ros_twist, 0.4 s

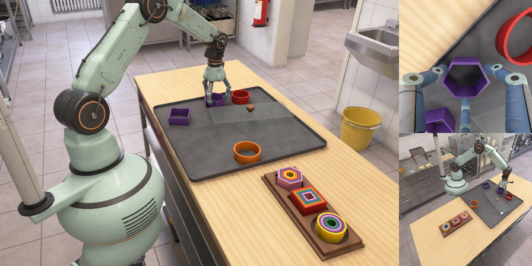R -1 -595 40, 0 0 -100, -99 14 0, 75, tips 0 -46 147, 39 22 147, -39 23 147. Base. Camera -838 340 705, 58 -59 -56, -72 -70 -1

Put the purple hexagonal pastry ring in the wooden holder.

twist: {linear: {x: -0.039, y: 0.015, z: 0.146}, angular: {x: 0.01, y: 0.00, z: -0.03}}
gripper: {position: 0.060}
thumb: {thumb_x: 0.000, thumb_y: 0.003, thumb_z: -0.001}
index: {index_x: -0.003, index_y: -0.002, index_z: -0.001}
middle: {middle_x: 0.003, middle_y: -0.001, middle_z: -0.001}
cmd_vel: {linear: {x: 0.000, y: 0.000}, angular: {z: 0.000}}
